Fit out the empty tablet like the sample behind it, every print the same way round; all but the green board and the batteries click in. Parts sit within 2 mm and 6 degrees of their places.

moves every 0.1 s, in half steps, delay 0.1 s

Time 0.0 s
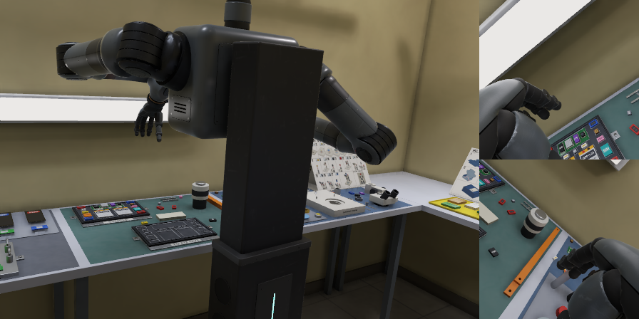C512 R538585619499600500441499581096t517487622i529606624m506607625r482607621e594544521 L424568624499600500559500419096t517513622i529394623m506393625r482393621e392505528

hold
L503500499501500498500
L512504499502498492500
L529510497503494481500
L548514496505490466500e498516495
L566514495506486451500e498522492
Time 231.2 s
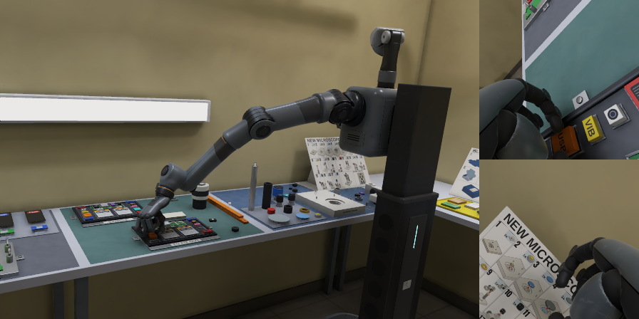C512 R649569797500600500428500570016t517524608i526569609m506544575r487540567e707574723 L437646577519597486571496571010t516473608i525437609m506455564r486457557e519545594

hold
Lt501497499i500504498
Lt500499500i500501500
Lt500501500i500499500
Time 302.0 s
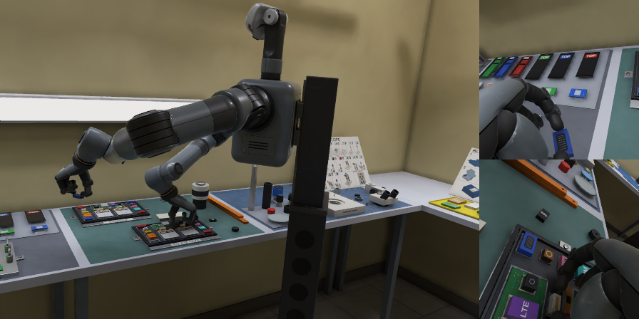C512 R459647605499600499595502530014t516524606i526564609m506545564r486543556e481568663 L383608554509598519596496473013t518474608i526434610m506455564r486457556e456540467

R497478501500502500500 L510508503500514500500
R493460501500508500500t500500501i500502500m500499503r500499503 L518512505500522500500
R486446501500518500500t500503501m500500506r500499505 L527516510503532499500
R479444500501528498500t501501500i501504500m500500506r500499505 L530518512503538499500
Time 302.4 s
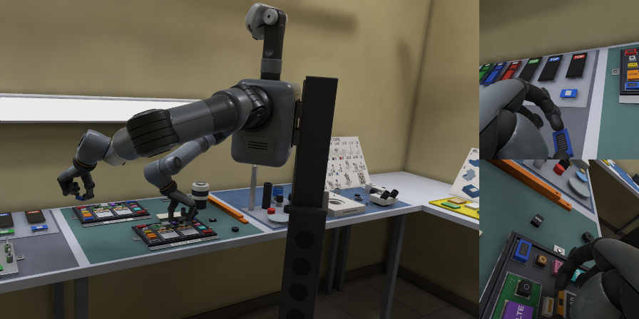C512 R458639605498600499597502523015t517523608i526566609m506544567r487542559e481565666 L387610555512598517591496458013t518474608i526434610m506455564r486457556e456539466

R474452502501534498500m500500506r500499505 L528518511503538499500
R472460501500536500500m500499505r500499505 L529520509501538498500
R473466504500538500500r500499504 L529518509501538498500
R473470504500538500500m500500502r500499503 L530518512501538498500
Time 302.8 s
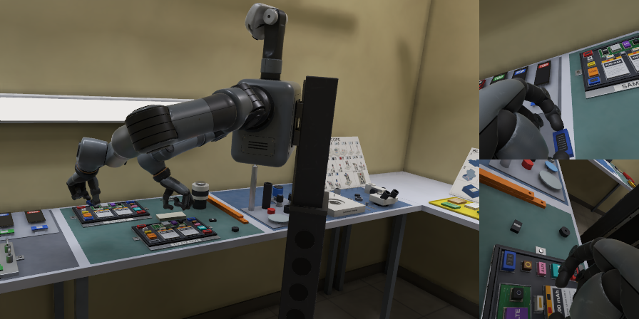C512 R452630605498600500600502497016t517524607i526569609m506543574r487541565e481562669 L393614557518597514575496434013t518474608i526434610m506455564r486457556e455536467

R474472502500536500500 L530518512503538499500
R472472501500536500500 L530520512503540499500
R472474501498538499500 L528518511501540498500
R471474503498538499500 L530518512501540498500
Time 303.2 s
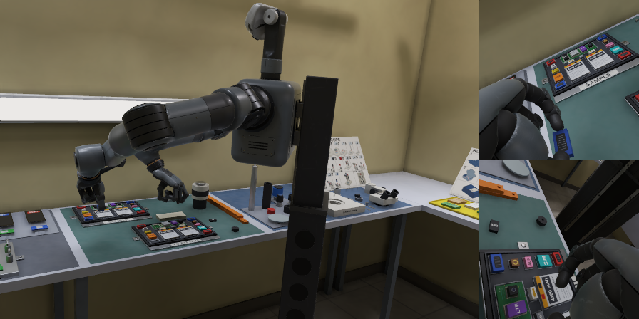C512 R446623605499600500595501469016t517524607i526569609m506544574r487540567e482561671 L400619559522597510552497415013t518474608i526434610m506455564r486457556e453537469

R473474504500536500500 L530518512501538498500
R473472504500536500500 L533518511501538498500i499509496
R472470501500538500500 L533520511501538498500
R472470501500538500500 L533520511499540497500
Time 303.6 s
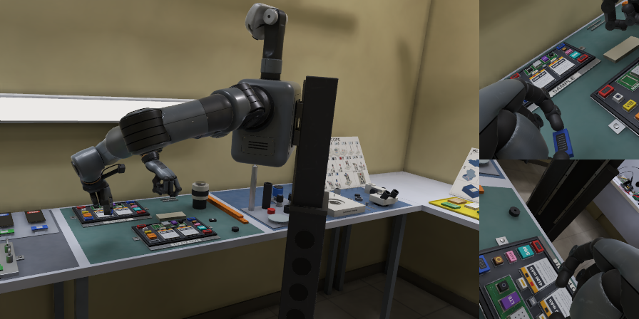C512 R440617606499600500582501443016t517524607i526569609m506544574r487540567e484560674 L407623562525597504526497404013t517474608i526435610m506455564r486457556e451541472

R473470504500536500500e503486515 L530518512499540497500e484514526
R471468503500536500500 L532516513501538498500
R471464503500536500500 L532516513501538498500
R472462501500536500500 L533516511499538497500
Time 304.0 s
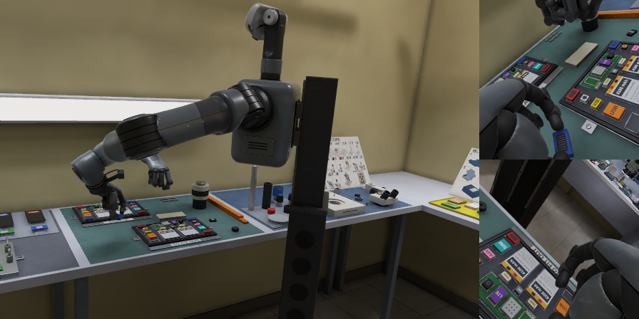C512 R434610606499600501564501423016t517524607i526569609m506544574r487540567e484557677 L414627564527596497497497400013t517474608i526435610m506455564r486457556e447544478

R472462501500538500500 L533514511499538497500
R471462503500538500500 L533512511500538500500
R473462504500536500500 L532512513500538500500
R474460502500536500500 L532514513499538497500
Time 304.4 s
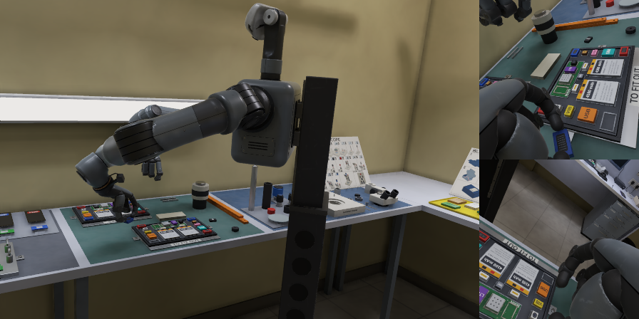C512 R428602607500600501540501408016t517524607i526569609m506544574r487540567e486555679 L421630566525596489468497405013t517474608i526435610m506455564r486457556e445548483

R471460503499538502500 L534514513499538497500
R471460503499538502500 L536516513498538499500e484508534
R471460503498536499500 L536518513498538499500
R471458503498536499500 L535522512499538497500
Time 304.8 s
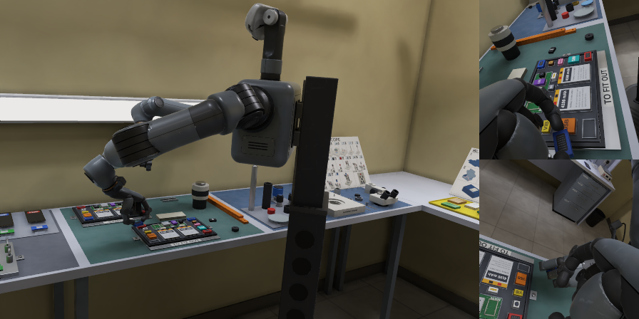C512 R421593607500600500513500401016t517524607i526569609m506544574r487540567e487552682 L428633569522596481443497418013t517474608i526435610m506455564r486457556e442551491

R472458501500536500500 L533528511499534497500
R472458501500536500500e502478510 L529530509498528499500
R470458502500538500500 L523530508500520500500
R470456502499538502500 L515522506500512500500
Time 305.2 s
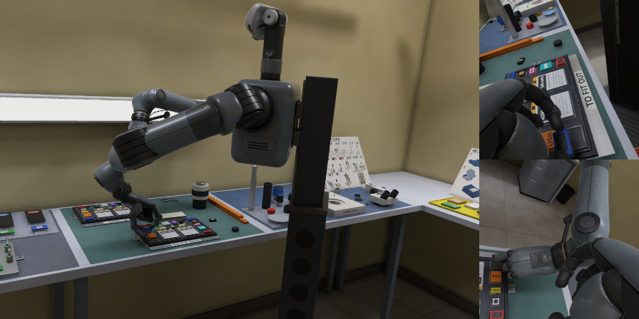C512 R415584608501600500485500401016t517524607i526569609m506544574r487540567e487548683 L434639571519595476426498433013t517474608i526435610m506455564r486457556e440555498

R470456502499536502500 L508510502
R470456502500534500500
R470458502500532500500
R474462502502528501500
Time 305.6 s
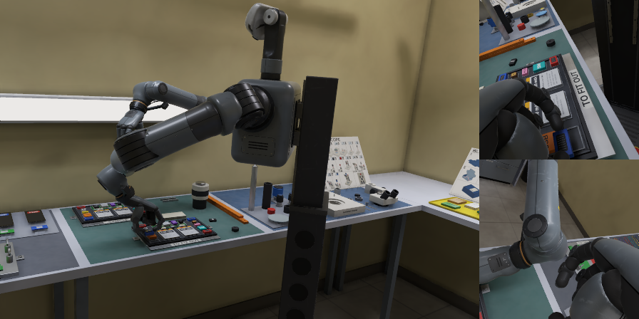C512 R408574608500600500460500409016t517524607i526569609m506544574r487540567e485544684 L435641571518595476425498434013t517474608i526435610m506455564r486457556e441556499

R481470501502520501500
R488482501500512500500
hold
hold
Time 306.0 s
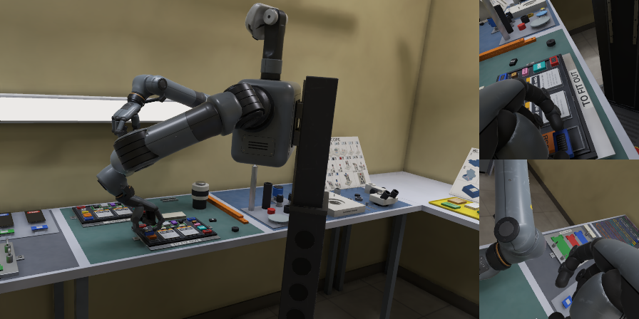C512 R405570608500600500450500413016t517524607i526569609m506544574r487540567e484542683 L435641571519595476425498434013t517474608i526435610m506455564r486457556e441556498

R500500500
hold
L512510499499500502500
L530528500498502504500
L534532500
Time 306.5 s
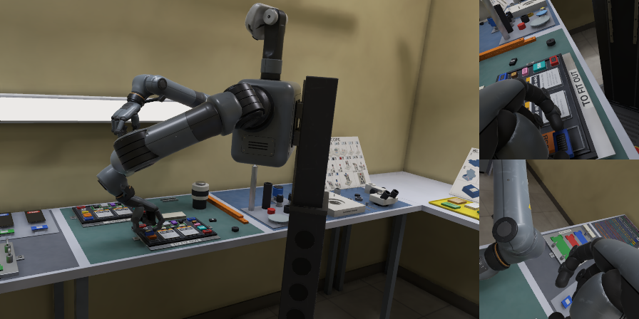C512 R405570608500600500450500413016t517524607i526569609m506544574r487540567e484542683 L437642571518595475425497434013t517474608i526435610m506455564r486457556e441557498

L520522501
L504510500
L500506500
L500504500
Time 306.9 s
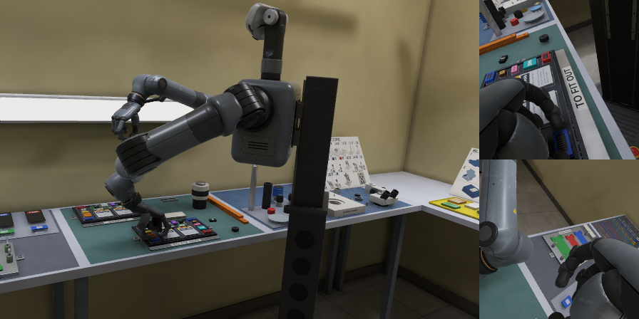C512 R405570608500600500450500413016t517524607i526569609m506544574r487540567e484542683 L440647571517595475424496435013t517474608i526435610m506455564r486457556e442559499

hold
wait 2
Lt501497499i500505498
Lt500501500i500501500
Li500499500
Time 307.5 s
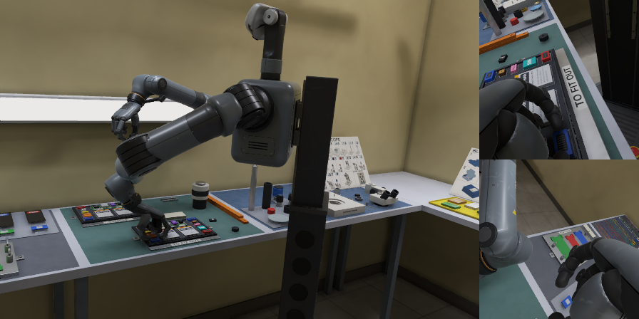C512 R405570608500600500450500413016t517524607i526569609m506544574r487540567e484542683 L440647571517595475424496435013t518475608i526435610m506455564r486457556e442559499

Lt500502500i500498500
Lt500503500i500497500
Lt500504500i501494500m500501504r500502504
Lt500502500m500500506r500501505
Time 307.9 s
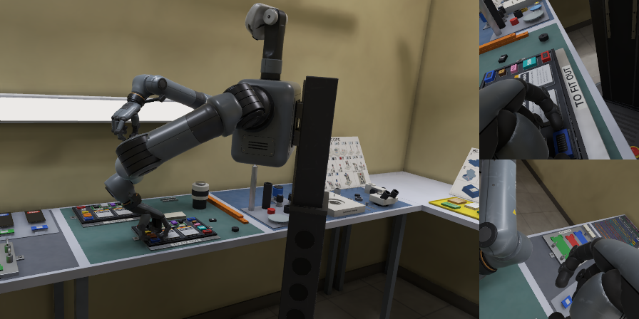C512 R405570608500600500450500413016t517524607i526569609m506544574r487540567e484542683 L440647571517595475424496435018t517478608i526431610m506456565r487458557e442559499

Li500497499m500500506r500501505
Lm500500506r500501506
Lm500501505r500501505
R504508509500502500500 L500492500r500501504
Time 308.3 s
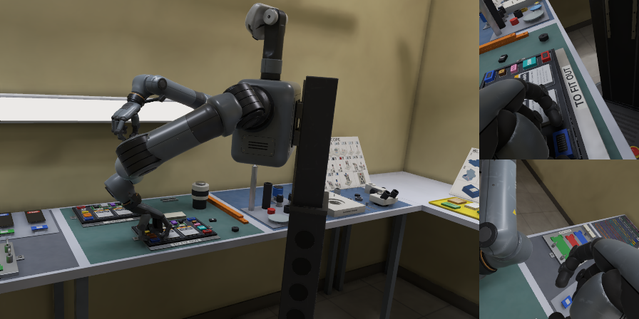C512 R405570608500600500450500413016t517524607i526569609m506544574r487540567e484542683 L440647571517595475424496435020t517479608i526428609m506456573r487460565e442559499

R510522524500506500500 L501478503m500500502
R519536540500510500500 L504460509r500500501
R527548555500514500500 L509442521502502501500e487470495
R530556566500516500500 L518438543504504502500t500502500i500499500e485474508
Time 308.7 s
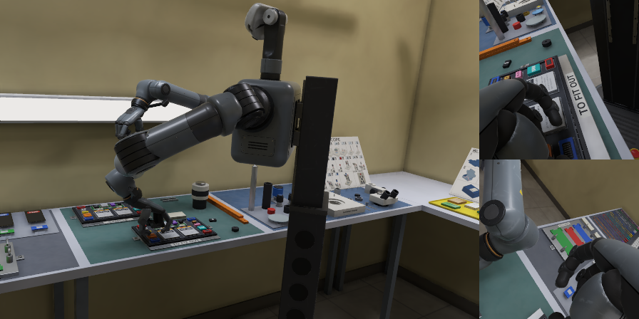C512 R409577616500600500444500417016t517524607i526569609m506544574r487540567e492545688 L441639573516596475424496435020t517479608i526428609m506456575r487460567e441555497

R531560569500518500500 L528448567506506506500
R532562567500518500500 L538464586509506505500
R530560566500516500500e568498525 L544482592509506505500
R530560566500516500500e561490521 L551494591511506506500
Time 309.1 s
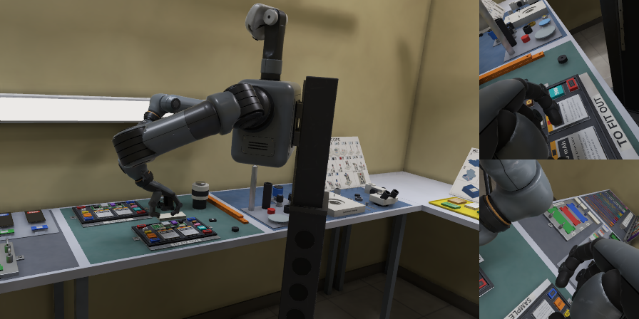C512 R415590631500600500434500425016t517524607i526569609m506544574r487540567e507546695 L448631591512597480421497438022t517480608i526427609m506456575r487460567e438555506

R530560566502516501500e563494518 L556498587511508506500
R530556563502514501500e557498512 L562498583512508507500
R528550558500512500500e547494509 L567498579512508507500
R522544548500510500500 L571500574512508507500
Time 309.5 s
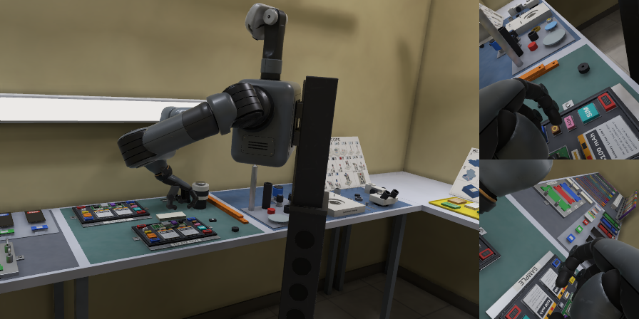C512 R421603645500600500426500433016t517524607i526569609m506544574r487540567e519544698 L461630609506599487418498443022t517480608i526427609m506456575r487460567e438559519

R515532535500508500500 L571500574512506507500
R509518521 L568506577512506504500
R504508509 L564516580512506504500
L556528573512506504500e527518569
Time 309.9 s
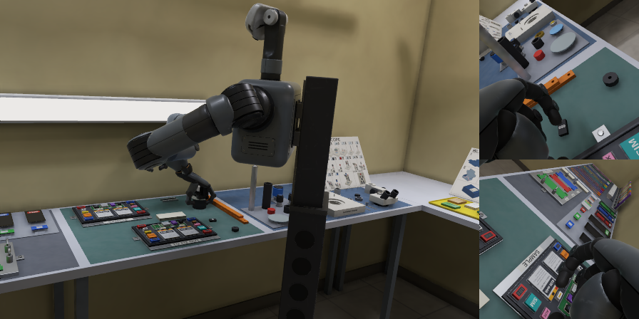C512 R423607650500600500424500435016t517524607i526569609m506544574r487540567e523544698 L476632627502600495415499447022t517480608i526427609m506456575r487460567e442564533

L545542560510504503500
L531546544505504503500
R501500498 L520542527504502502500
L509528514
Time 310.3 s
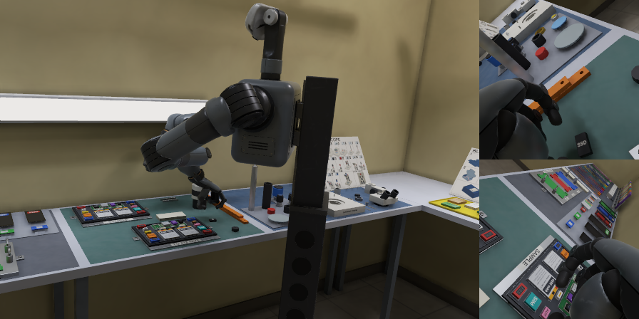C512 R423607650500600500424500435016t517524607i526569609m506544574r487540567e523544698 L483641637500600499414499450022t517480608i526427609m506456575r487460567e448567544

L503514504
L500502500
hold
hold
L506514489
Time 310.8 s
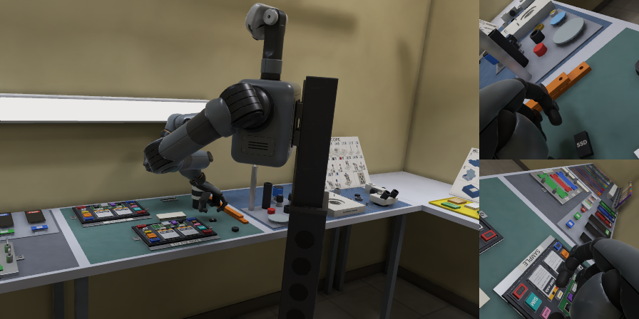C512 R423607650500600500424500435016t517524607i526569609m506544574r487540567e523544698 L483643638500600500414500449022t517480608i526427609m506456575r487460567e449568545

L510530481500502500500
L508532484
L503526495
L502518501
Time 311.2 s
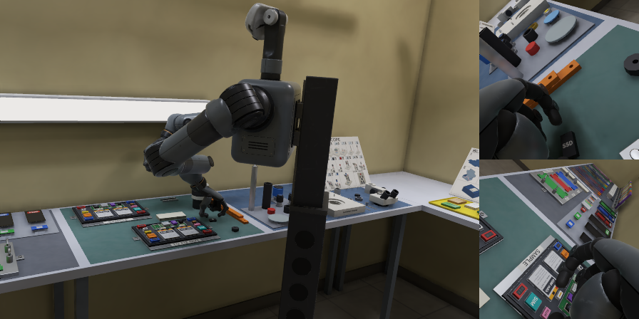C512 R423607650500600500424500435016t517524607i526569609m506544574r487540567e523544698 L485648635500600500413500450022t517480608i526427609m506456575r487460567e450571544

L500512500
L500506500
hold
hold
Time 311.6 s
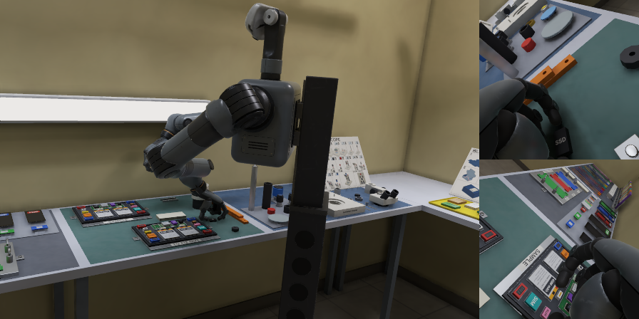C512 R423607650500600500424500435016t517524607i526569609m506544574r487540567e523544698 L485650635500600500413500450022t517480608i526427609m506456575r487460567e451571544

Lt500497500i500503500
Lt500495500i500505500
Li500505500
Lt500497500i500505500
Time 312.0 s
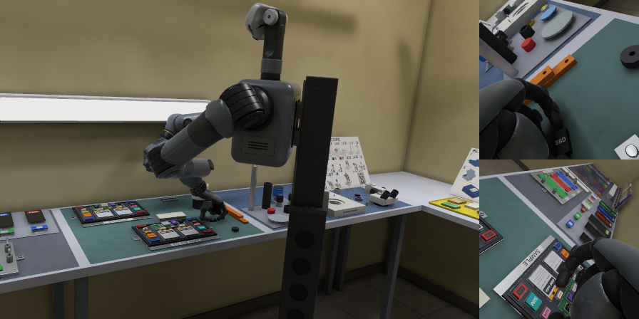C512 R423607650500600500424500435016t517524607i526569609m506544574r487540567e523544698 L485650636500600500413500450016t517476608i526432609m506456575r487460567e451571544

Li500505500
Lt500498500i500505500
Lt500500499i500501500
Lt500499499i500502499m500500499
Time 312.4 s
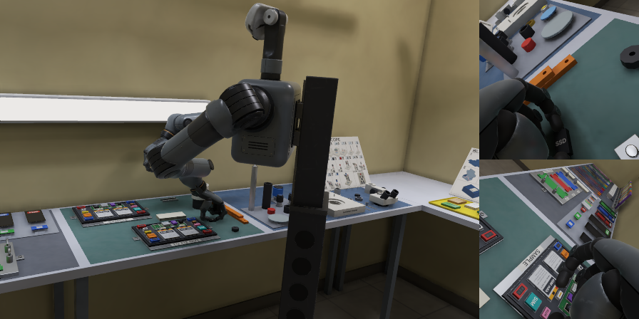C512 R423607650500600500424500435016t517524607i526569609m506544574r487540567e523544698 L485650635500600500413500450013t517475608i526436609m506456575r487460567e451571544

Lt501497499i500503498m500500497r500500497
L500494500t501496499i500504498
L500486500m500500497r500500497
L499478502t500496499i500505499m500500497r500500497
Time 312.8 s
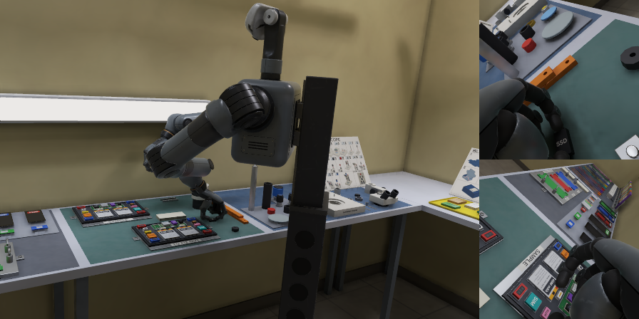C512 R423607650500600500424500435016t517524607i526569609m506544574r487540567e523544698 L485649636500600500413500450012t518474608i526436609m506456572r487460564e451571544

L498472504i500506498m500500497
L497470505t500495498m500500497r500499498
L497472505t501494497i500507497m500500497r500499498
L499482502
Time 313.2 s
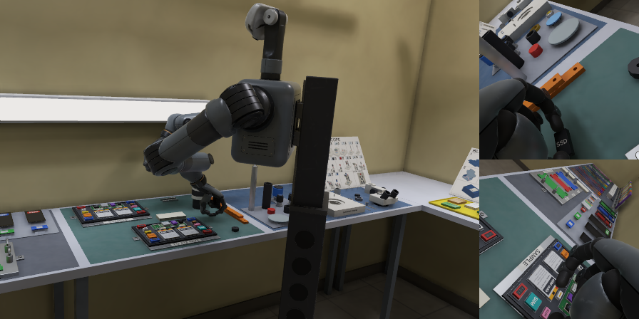C512 R423607650500600500424500435016t517524607i526569609m506544574r487540567e523544698 L484643636500600500413500450011t517474608i525436609m506456568r487459561e449569543

Lt501493497i499508496m500500497r500499497
L500498500
hold
L498498499501498498500m500499498r500499498
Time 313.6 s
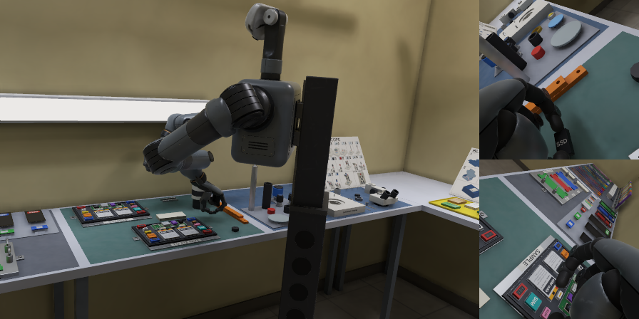C512 R423607650500600500424500435016t517524607i526569609m506544574r487540567e523544698 L484642637500600500413500450011t517474608i525436609m506456565r487458558e448568543

L494490494500492500500
L485480490500482500500
L475474482500472500500
L471474478499466502500e476488451
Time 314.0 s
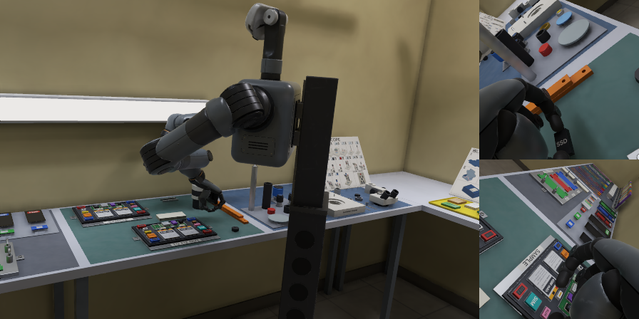C512 R423607650500600500424500435016t517524607i526569609m506544574r487540567e523544698 L481638634500600500420500440012t517474608i525436609m506455563r486457556e446568537

L468478479499464502500e482492449
L468484479499464502500
L470492479500462500500
L470494479500462500500
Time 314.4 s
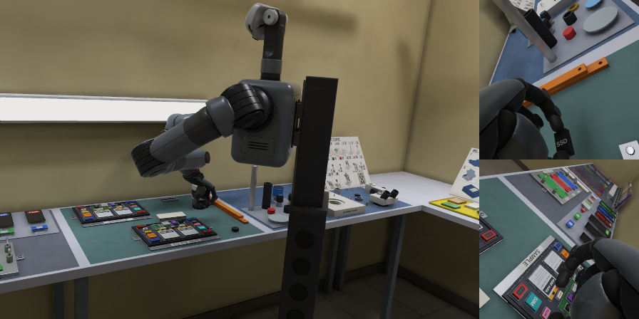C512 R423607650500600500424500435016t517524607i526569609m506544574r487540567e523544698 L474635630499600499440499420012t517474608i525436609m506455563r486457556e444568526

L468498479499462502500
L468500479499462502500
L468500479499464502500
L468500479499464502500
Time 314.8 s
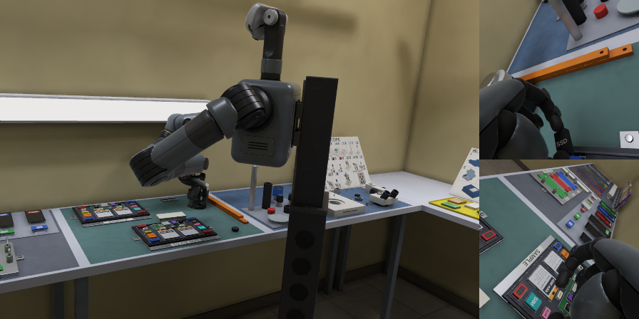C512 R423607650500600500424500435016t517524607i526569609m506544574r487540567e523544698 L468634625499600498465498406012t517474608i525436609m506455563r486457556e446572516

L468500479497462501500
L468502476497462501500
L467500478499464502500
L467500478499464502500
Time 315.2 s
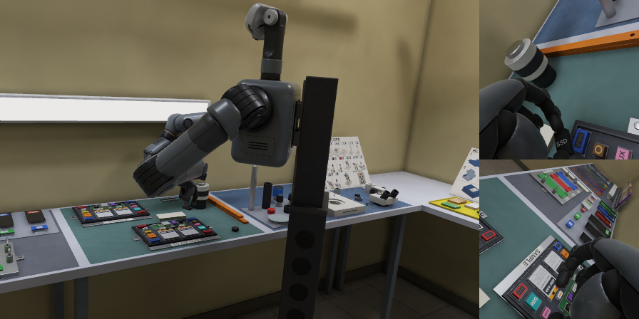C512 R423607650500600500424500435016t517524607i526569609m506544574r487540567e523544698 L460634620499600497492497400012t517474608i525436609m506455563r486457556e452576509

L468500479500462500500
L468502476500462500500
L467500478497464501500
L467500478497464501500
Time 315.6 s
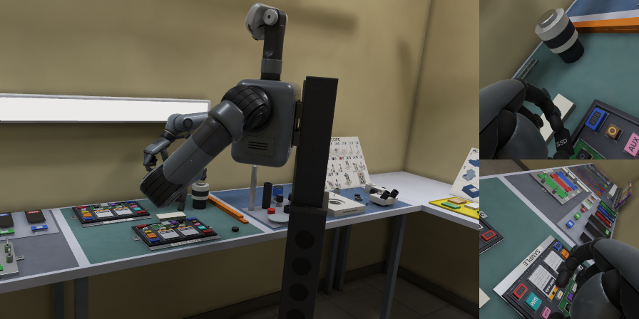C512 R423607650500600500424500435016t517524607i526569609m506544574r487540567e523544698 L453634615500600496521496402012t517474608i525436609m506455563r486457556e457580503

L467502478499462502500
L467504478499462502500
L465508477498462499500
L465514477498464499500
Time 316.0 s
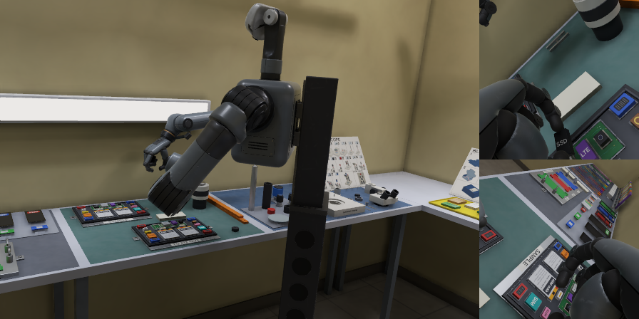C512 R423607650500600500424500435016t517524607i526569609m506544574r487540567e523544698 L446635610502600495548495412012t517474608i525436609m506455563r486457556e463584501

L465522477497466501500
L468526479499470502500
L475530482499478502500
L482530486500484500500
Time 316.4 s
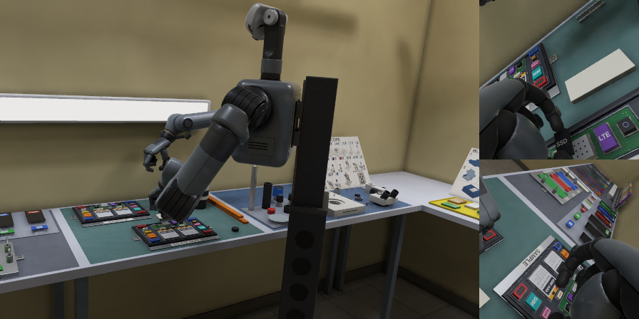C512 R423607650500600500424500435016t517524607i526569609m506544574r487540567e523544698 L439640605503600495566494425012t517474608i525436609m506455563r486457556e468587500

L490518493
L496506498
L499500502499500502500
hold
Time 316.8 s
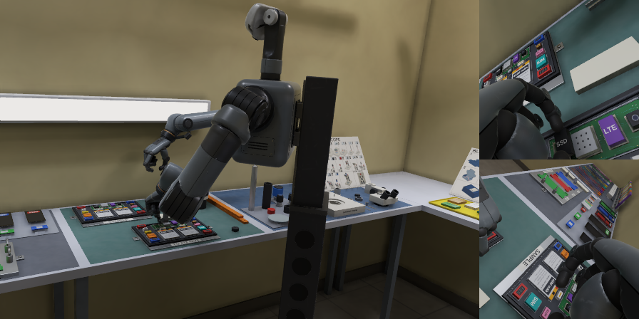C512 R423607650500600500424500435016t517524607i526569609m506544574r487540567e523544698 L438643604503600495568494427012t517474608i525436609m506455563r486457556e469588500

hold
L491506491498502499500
L483514482
L485514485
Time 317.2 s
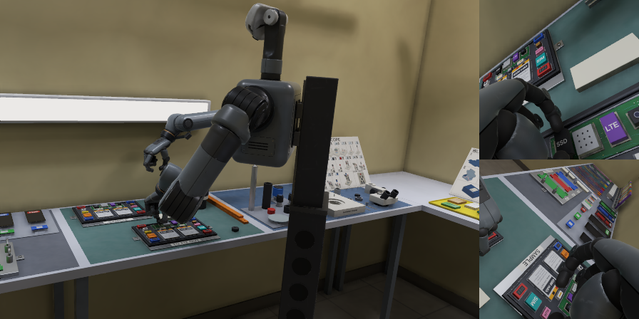C512 R423607650500600500424500435016t517524607i526569609m506544574r487540567e523544698 L436644603503600494568494427012t517474608i525436609m506455563r486457556e469587499

L494510494
L499508502
L501506503
hold
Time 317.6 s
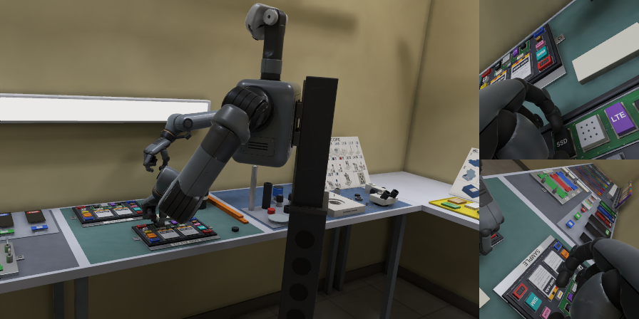C512 R423607650500600500424500435016t517524607i526569609m506544574r487540567e523544698 L435646602503600494568494427012t517474608i525436609m506455563r486457556e469587499

hold
hold
Lt501496498i500504498
Lt500501500i500501500
Li500499500
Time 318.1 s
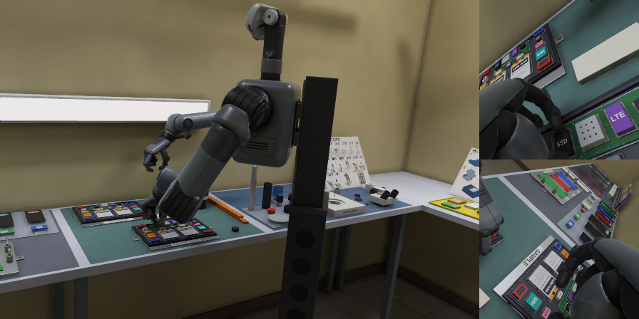C512 R423607650500600500424500435016t517524607i526569609m506544574r487540567e523544698 L435646602503600494568493427012t517474608i526436609m506455563r486457556e469587499

Lt500502500i500498500
Lt500503500i500497500
Lt500503500i500496500m500500501r500500501
Li500495500m500501505r500501505
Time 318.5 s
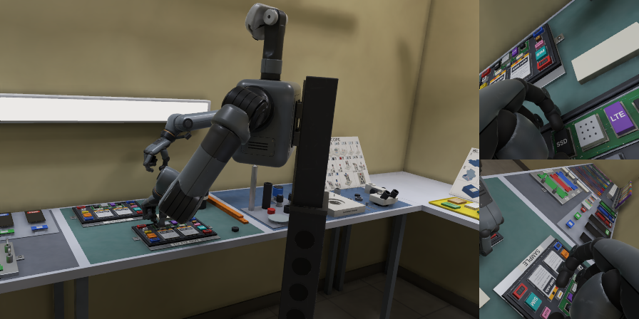C512 R423607650500600500424500435016t517524607i526569609m506544574r487540567e523544698 L435646602503600494568493427016t517477608i526434609m506455563r486457556e469587499

Lm500502507
Lt501500500m500501507r500501505
Lm500500506r500501505
L500492500r500501504
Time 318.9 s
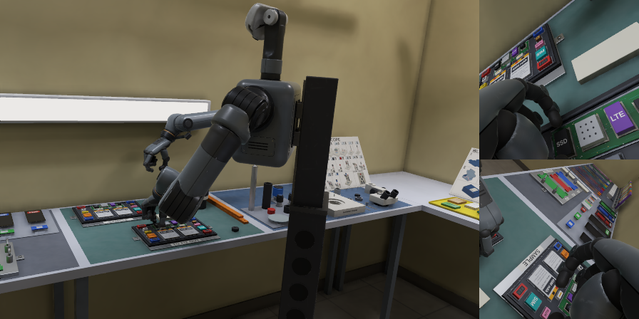C512 R423607650500600500424500435016t517524607i526569609m506544574r487540567e523544698 L435646602503600494568493427018t517478608i526429609m506457571r487458562e469587499

L500480500r500501503e488492496
L495462497500496500500m500500501r500501502
L486446492500490500500
L482444491500488500500
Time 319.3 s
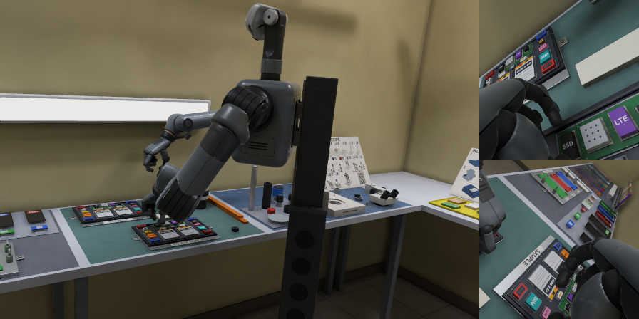C512 R423607650500600500424500435016t517524607i526569609m506544574r487540567e523544698 L434640602503600494569494428018t517478608i526429609m506457574r487460566e467586498

L486454492500492500500
L491472495500496500500
L496488498
hold
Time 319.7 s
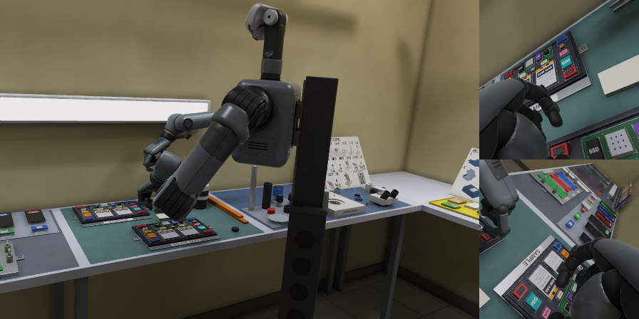C512 R423607650500600500424500435016t517524607i526569609m506544574r487540567e523544698 L432632600503600495573494432018t517478608i526429609m506457574r487460567e466585497

L500500500
hold
Lt504498501i500497501m500500502
Lt524485503i502480507m500497517r500500507
Lt543466496i504453503m500472544r500491532
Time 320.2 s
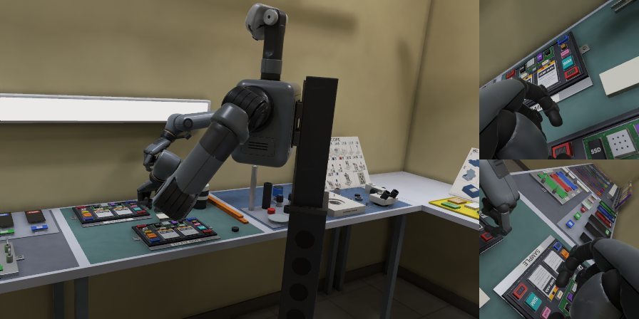C512 R423607650500600500424500435016t517524607i526569609m506544574r487540567e523544698 L432632600503600494573494432018t526474610i527422613m506457580r487460568e466585497

Lt544448482i506444492m500421542r497451551
Lt522441468i504457485m500403511r492408529
Lt495451469i502479487m500423480r492412498
Lt487471481i501489490
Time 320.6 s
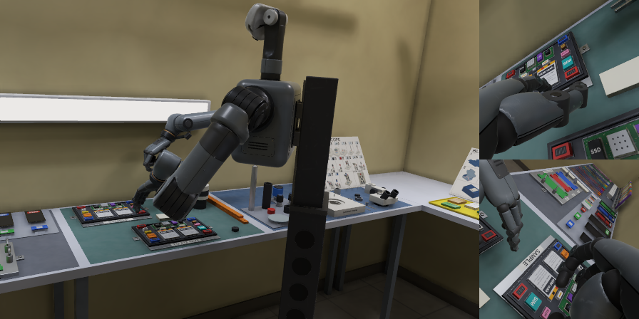C512 R423607650500600500424500435016t517524607i526569609m506544574r487540567e523544698 L432632600503600494573494432031t569409581i533364603m506359612r480376613e466585497

Lt492491495i500498499m500489491
Lt497506505i497521517m500519514r501505504
Lt493521512i494554529m500567521r504542517
Lt482532511i492575522m500597489r508585500
